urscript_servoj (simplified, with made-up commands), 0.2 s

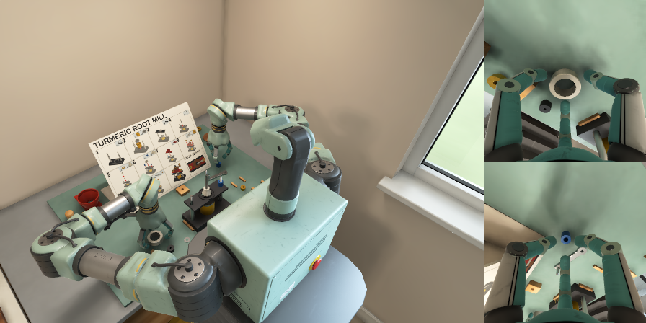R joints 80 44 -87 78 -129 102 -3, 571 -319 67, 0 0 -100, -100 -9 0, 34, tips 0 -25 146, 22 12 146, -22 12 146. L joints 76 30 -92 112 -138 105 37, 430 101 35, 0 0 -100, 98 -21 0, 66, tips 0 41 146, 36 -20 147, -36 -21 146. Torso joints 378. Base. Camera -207 390 986, 50 -56 -67, -70 -71 6
right: servoj([1.3975, 0.7677, -1.5136, 1.3659, -2.2437, 1.7846, -0.0453])
right: rq_move(194)
right: set_thumb([0.000, -0.025, 0.146])
right: set_index([0.022, 0.012, 0.146])
right: set_middle([-0.022, 0.012, 0.146])
left: servoj([1.3215, 0.5194, -1.6047, 1.9513, -2.4070, 1.8251, 0.6538])
left: rq_move(136)
left: set_thumb([0.000, 0.041, 0.146])
left: set_index([0.036, -0.020, 0.147])
left: set_middle([-0.036, -0.021, 0.146])
set_torso([0.378])
set_base([0.000, 0.000, 0.0000])

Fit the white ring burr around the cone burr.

right: rq_move(193)
right: set_thumb([0.000, -0.024, 0.147])
right: set_index([0.022, 0.012, 0.147])
left: rq_move(152)
left: set_thumb([0.000, 0.037, 0.146])
left: set_index([0.031, -0.018, 0.146])
left: set_middle([-0.032, -0.019, 0.146])
set_base([0.000, 0.000, 0.0001])
